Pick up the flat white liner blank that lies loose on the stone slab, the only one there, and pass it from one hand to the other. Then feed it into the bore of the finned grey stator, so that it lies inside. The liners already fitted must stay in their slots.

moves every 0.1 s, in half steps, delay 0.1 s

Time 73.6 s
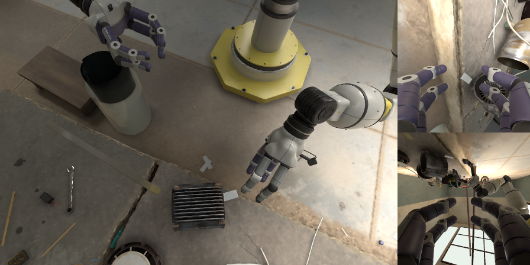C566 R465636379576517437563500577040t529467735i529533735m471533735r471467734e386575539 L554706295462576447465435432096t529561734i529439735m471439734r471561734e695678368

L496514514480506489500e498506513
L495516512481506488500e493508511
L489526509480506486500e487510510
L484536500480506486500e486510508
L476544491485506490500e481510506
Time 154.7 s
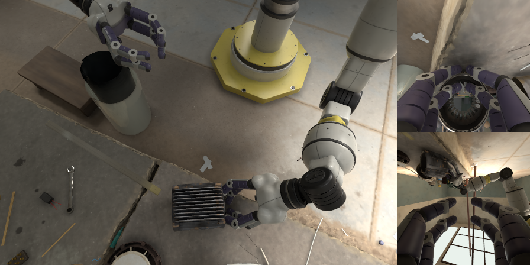C566 R465636379576517437564500577040t529467735i529533735m471533735r471467734e386575540 L527712274432573494508500400009t530518735i529483735m471483735r471518734e642689374

L483498498
L488502500
L494502501
L498500501
hold
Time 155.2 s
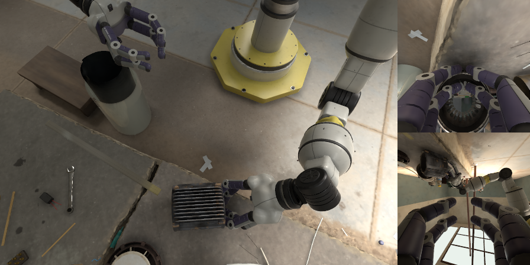C566 R465636379576517437564500577040t529467735i529533735m471533735r471467734e387575539 L524712274433574494508500400009t530518735i529483735m471483735r471518734e640688373

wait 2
L500502500502502499500
L497502499501502497500t500495500i500505500m500505500r500496500
hold
Lt500495500i500505500m500505500r500495500
L501500502t500495500i500506500m500505500r500495500
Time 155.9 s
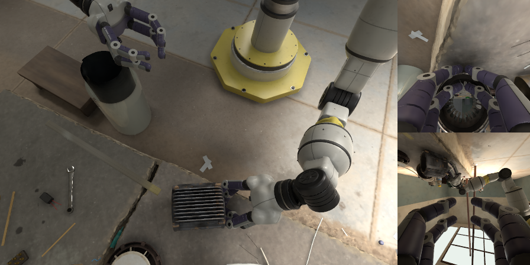C566 R465636379576517437564500577040t529467735i529533735m471533735r471467734e387575540 L523712274433574495508500400002t530514735i529486735m471486735r471515734e640688372

Lt500495500i500505500m500505500r500495500
Lt500494500i500506500m500506500r500495500
Lt500494499i500507499m500507499r500493499
Lt500496498i500505498m500505498r500496498
Lt500492497i500510496m500510496r500490496
Lt500492497i500511496m500511496
Li500511496m500511496
hold
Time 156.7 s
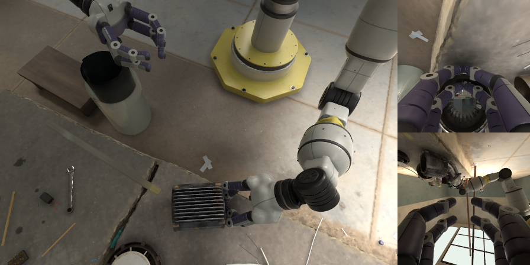C566 R465636379576517437564500577040t529467735i529533735m471533735r471467734e386575539 L523712274433574495508500400000t530509736i529489736m471489736r471513736e640688372

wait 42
Lt500493497i500510496m500510496
L501502502t500497498i500506497m500505497r500494497
Lt500503498i500499498m500499498r500500498
Lt500506498i500495498m500496498r500503498
L498500501t500505499m500495499
Lr500503500
Lm500498500
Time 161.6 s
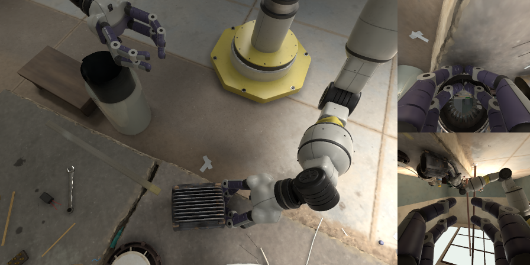C566 R465636379576517437564500577040t529467735i529533735m471533735r471467734e386575539 L523712274433574495508500400004t530515734i529485734m471485734r471515734e640688372

hold
L501500502
hold
L503500501
L503500501
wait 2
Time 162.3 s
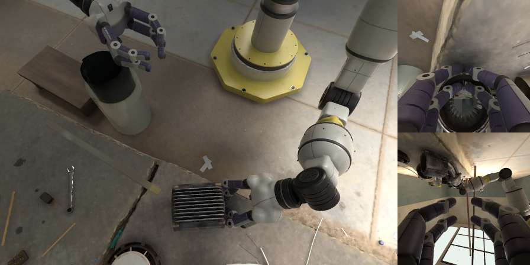C566 R465636379576517437564500577040t529467735i529533735m471533735r471467734e386575540 L524712275433574495508500400006t530516734i529484734m471484734r471516734e640688373

L501500502503500501500t500498500i500502500m500502500r500498500
Lt500495500i500505500m500505500r500496500
L501500502505500502500r500496500
L501498502t500495500i500505500m500505500r500496500
L500498500504500500500t500495500i500505500m500505500r500495500
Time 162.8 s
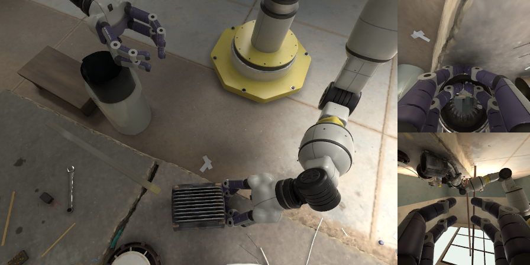C566 R465636379576517437564500577040t529467735i529533735m471533735r471467734e387575540 L524712275433574496508501400000t530512734i529487735m471487735r471514734e640688372

L500498500504500500500t500495500i500506500m500506500
Lt500494499i500507499m500507499r500493499
L500498500t500496498i500506497m500506497r500494497
Lt500493497i500510496m500510496r500490496
Li500510496
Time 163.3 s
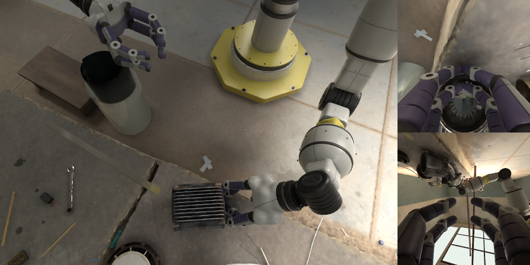C566 R465636379576517437564500577040t529467735i529533735m471533735r471467734e386575539 L524712275433574499508505400000t530510736i529489736m471489736r471512736e640688371

L500498500505500502500t500493497m500510496e490498499
L500494500508500502500e487496494
L499490498506500503500
L499488498505500502500
L500488500504500502500
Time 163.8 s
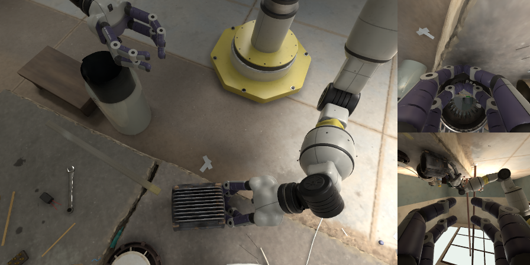C566 R465636379576517437564500577040t529467735i529533735m471533735r471467734e387575540 L524710275431573501508509401000t530510735i529489736m471489736r471512736e638687371

L502488499
L503490501497500502500
L502490499
hold
L500498500498500501500
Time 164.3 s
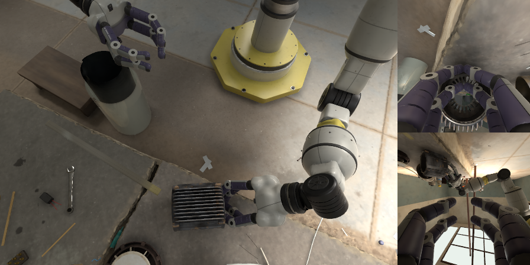C566 R465636379576517437564500577040t529467735i529533735m471533735r471467734e386575540 L524707275430572501508509401000t530510735i529489736m471489736r471512736e638687370

hold
hold
hold
L499500498503500501500
L498500497504498502500
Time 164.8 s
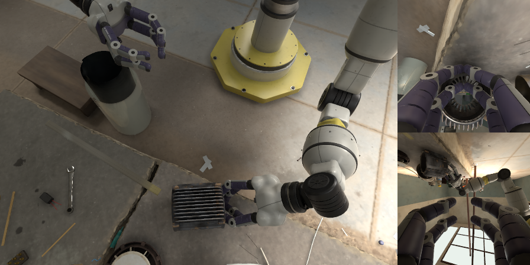C566 R465636379576517437564500577040t529467735i529533735m471533735r471467734e386575540 L524707275430571501508508401000t530510735i529489736m471489736r471512736e639687371

L497502495505496504500
L497504495505496504500
L498506497
L497504499
hold
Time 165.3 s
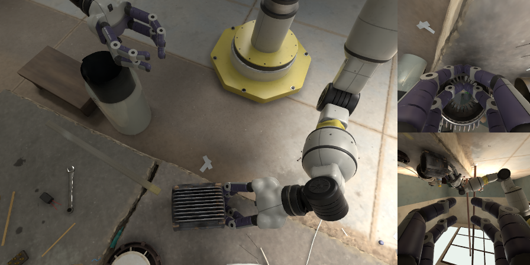C566 R465636379576517437564500577040t529467735i529533735m471533735r471467734e386575540 L523708274428570502509512401000t530510735i529489736m471489736r471512736e638687371

L500502500
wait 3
Li500509496m500509496r500491496
Lt500498498i500505497m500504497r500495497
Lt500504499i500498498m500498498r500501498
Lt500506499i500495499m500495499r500504499
Lm500495500
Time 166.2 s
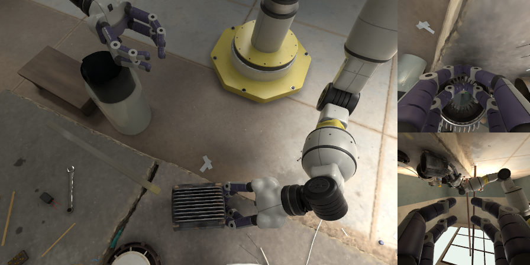C566 R465636379576517437564500577040t529467735i529533735m471533735r471467734e386575540 L523708274428570501510512401000t530511735i529488735m471488735r471512735e638687371

hold
L498498501500500504500i500499500m500499500
L499492503498498517500e499514531
L502488503497496527500
L504486502494496531500
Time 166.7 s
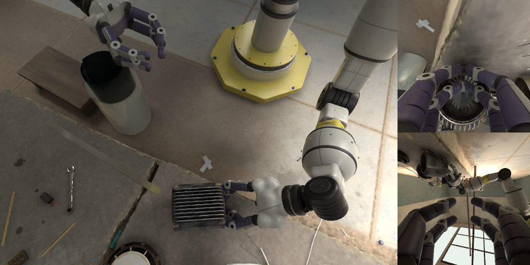C566 R465636379576517437564500577040t529467735i529533735m471533735r471467734e387575540 L523707274425566501509512401006t530516734i529484735m471484735r471516735e638688373

L504486500494498526500
L505490502495498515500
L507496501496498505500
L504496500
hold
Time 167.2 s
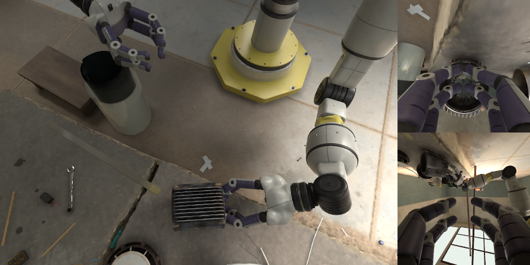C566 R465636379576517437564500577040t529467735i529533735m471533735r471467734e386575540 L524704275415553497509509401006t530516734i529484735m471484735r471516735e640692382

hold
L506502499495500496500t500497500i500504500m500504500r500497500
L513502499491502489500t500496500i500505500m500505500r500495500
L522500499488502484500t500496500i500505500m500505500r500495500
L524500498486502480500t500496500i500504500m500504500r500495500e517498490
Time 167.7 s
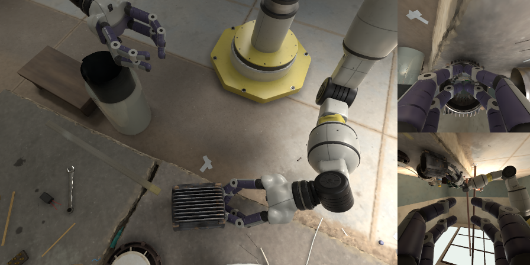C566 R465636379576517437564500577040t529467735i529533735m471533735r471467734e386575540 L526704274418557495509504401000t530513734i529488735m471488735r471513735e641692381

L522506499484502479500t500497499i500505498m500505498r500496498e517498493
L520510498482502476500t500496498i500507497m500507497r500494497e518498492
L512516498482500476500t500497499i500506498m500506498r500495498e516498491
L502520496483498475500e506498494
L498522497484498477500e502498495
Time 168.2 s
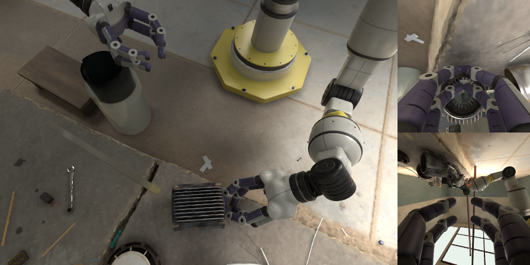C566 R465636379576517437564500577040t529467735i529533735m471533735r471467734e386575540 L531707273429569486508489401000t530511734i529489735m471490735r471511734e646692380

L498518497485498478500e500498496
L496516498488498484500
L492510498491498489500i500505498
L489506497m500504498
L488502500r500496498
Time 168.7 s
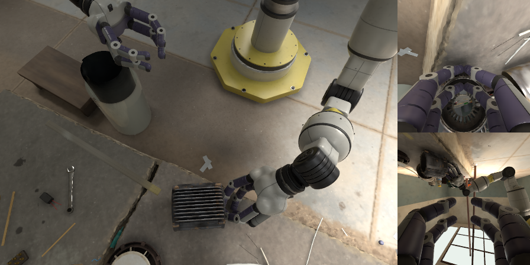C566 R465636379576517437563500577040t529467735i529533735m471533735r471467734e386575539 L531712272443578476507476403000t530511735i529489735m471490735r471511735e646691378

L488500500500500500500i500504498
L490500499t500498498
L490500499
L491500500t500498499
L491500500
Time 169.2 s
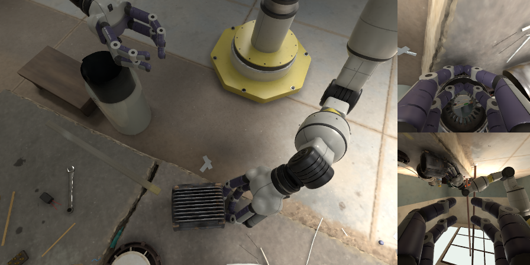C566 R465636379576517437564500577040t529467735i529533735m471533735r471467734e386575540 L528712272443578476507476403000t530512734i529490735m471490735r471512735e644691377

L493500499
L496500500t500496499i500505498m500505498r500495498
Lr500494498
Li500506498m500506498
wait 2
L497500499t500496498
L493500499
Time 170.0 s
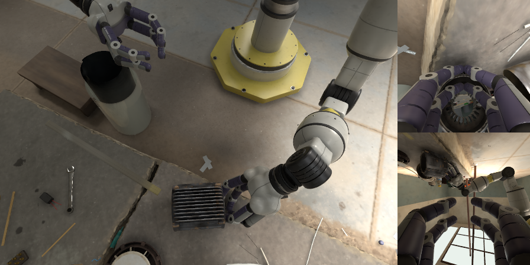C566 R465636379576517437564500577040t529467735i529533735m471533735r471467734e386575540 L527712272443578476507476403000t530511735i529490735m471490735r471511735e643691377

L491500500
L493500499
L495500498
L496500500
L496500500
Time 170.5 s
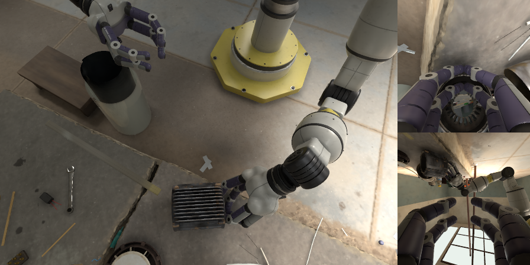C566 R465636379576517437564500577040t529467735i529533735m471533735r471467734e386575540 L525712272443578476507476403000t530511734i529490735m471490735r471511735e642690377

hold
hold
hold
L504500500
L510500501e501502506
L517500502
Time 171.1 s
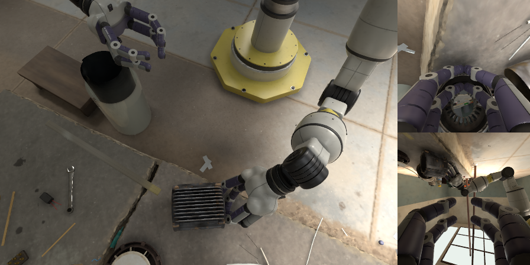C566 R465636379576517437564500577040t529467735i529533735m471533735r471467734e386575540 L525712271443578476507476403000t530511734i529490735m471490735r471511735e642690377

L523500503
L531496501501500502500
L538492502504500502500t500497499i500505498m500505498r500495498
L548482503507502505500t500505500i500496499m500496499r500503499
L553470504509502508500t500518500i500482500m500482500r500517500e528502500
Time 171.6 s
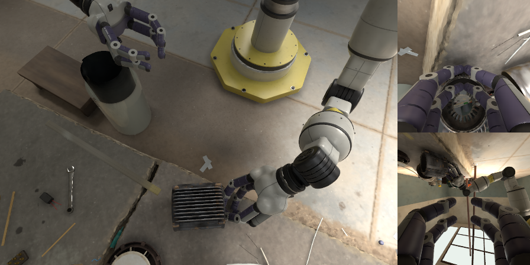C566 R465636379576517437564500577040t529467735i529533735m471533735r471467734e386575540 L533711272442578477508477403000t530512734i529489735m471490735r471512735e646691378

L559460506513502511500t500524500i500474500m500474500r500525500e526500497
L562454508515502510500t500520500i500478500m500478500r500522500e527498494
L564452507515502510500t500509500i500488500m500488500r500512500e528494489
L560454508515502510500e524494486
L556458505515502510500e523494484
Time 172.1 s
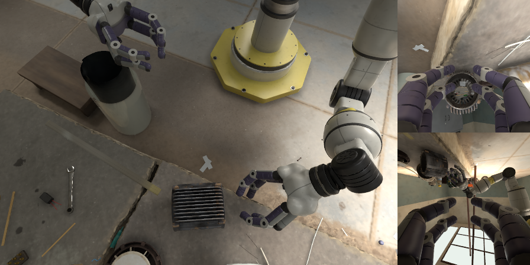C566 R465636379576517437564500577040t529467735i529533735m471533735r471467734e386575540 L548700275434574485509487401049t530538734i529463734m471463734r471537734e654691379

L551462505514504508500e519494485
L542468506513504506500
L536474503510502506500
L524482502507502505500
L517486502506502503500
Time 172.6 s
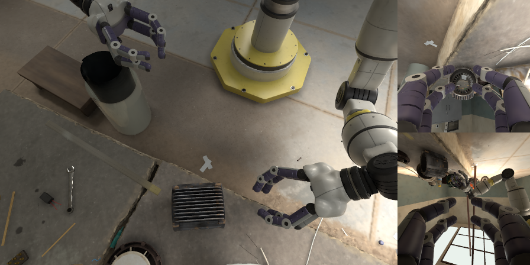C566 R465636379576517437564500577040t529467735i529533735m471533735r471467734e387575540 L559691277429570492509497400050t530538735i529462734m471462734r471538734e659691377

L508492502
hold
hold
hold
hold
